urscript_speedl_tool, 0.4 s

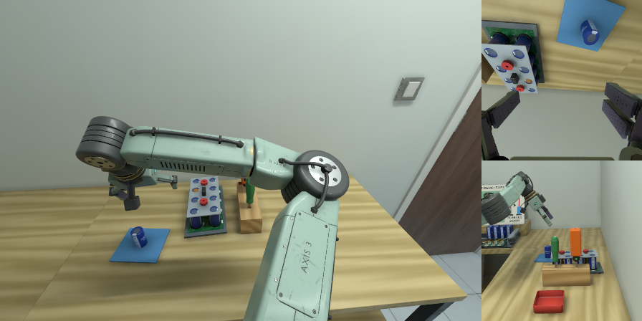R -251 352 424, -12 84 53, -98 -1 -21, 120. Base. Camera 553, 0 52 85, 100 0 0

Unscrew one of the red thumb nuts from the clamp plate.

speedl(in_tool([-0.079, -0.195, 0.042, -0.15, -0.32, 1.83]), a=5)
rq_move(0)
set_base([0.000, 0.000, 0.000])
